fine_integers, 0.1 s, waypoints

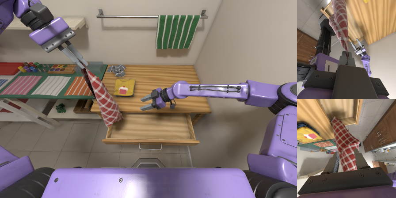R 428 28 1069, 0 82 -57, -100 0 0, 47. L 438 236 1321, -12 -42 -90, 68 -70 23, 6. Base. Head 0 54. Camera 123 0 1546, 58 0 -81, 0 -100 0
42790,2828,106922,-16410,16363,8597,4703,43827,23606,132117,25793,9758,-3757,632,0,0,0,7,9512

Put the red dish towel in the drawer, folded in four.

42673,3108,106328,-16112,16067,8894,4703,44091,23437,132114,27011,7510,-3491,735,-105,0,1,30,9502
